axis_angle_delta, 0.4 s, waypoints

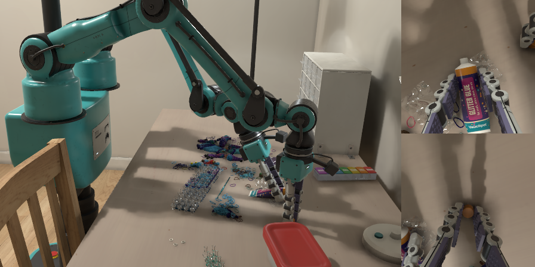R 680 -340 22, 0 0 -100, -53 -85 0, 18. L 662 -213 23, 49 -11 -87, -23 -97 0, 35. Camera 519 -1238 541, -7 94 -33, 100 8 2

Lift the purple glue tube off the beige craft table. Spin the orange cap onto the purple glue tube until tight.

right position: 0.0 0.0 0.0; rotation: 0.71 0.70 -0.05 0.1; gripper: 1.3
left position: 0.0 0.0 0.0; rotation: -0.27 -0.96 0.00 0.4; gripper: 2.5
